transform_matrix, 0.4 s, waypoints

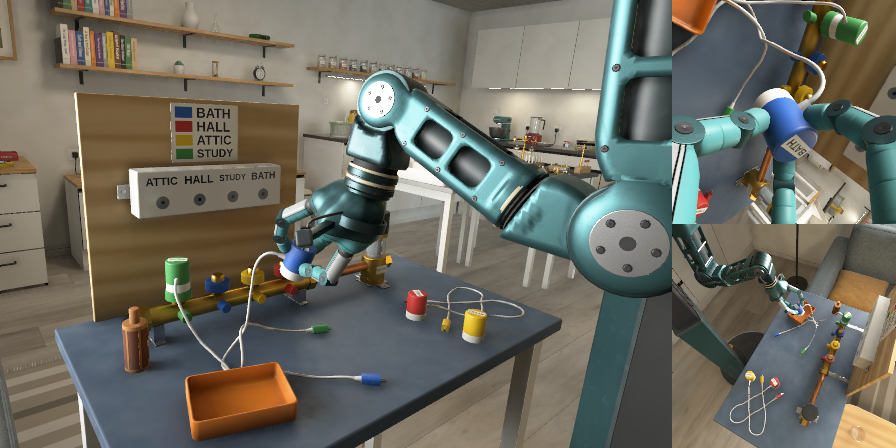R 287 -268 192, 37 -64 -68, 11 -69 71, 31, tips 0 -21 150, 22 13 151, -22 13 151. Base. Camera 388 324 395, -23 -94 -25, -97 22 6
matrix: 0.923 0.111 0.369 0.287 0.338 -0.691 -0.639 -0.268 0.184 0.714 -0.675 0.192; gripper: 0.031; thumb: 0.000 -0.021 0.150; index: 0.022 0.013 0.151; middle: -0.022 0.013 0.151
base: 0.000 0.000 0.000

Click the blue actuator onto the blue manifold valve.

matrix: 0.692 0.528 0.492 0.358 0.720 -0.550 -0.422 -0.364 0.048 0.646 -0.762 0.164; gripper: 0.016; thumb: 0.000 0.011 0.128; index: -0.023 -0.010 0.112; middle: 0.023 -0.010 0.113
